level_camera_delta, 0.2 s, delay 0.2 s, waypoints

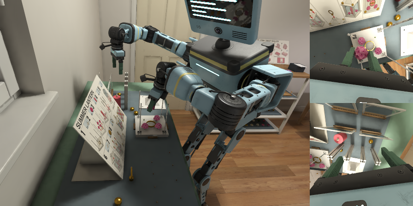R -195 422 1085, 0 100 -1, -47 0 88, 110. L 24 477 761, -24 97 9, 35 0 94, 39. Base. Camera 1514, 4 51 86, 100 -8 0

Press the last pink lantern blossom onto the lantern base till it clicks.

R500500500501500500500 L485511548500500500487 B500500500
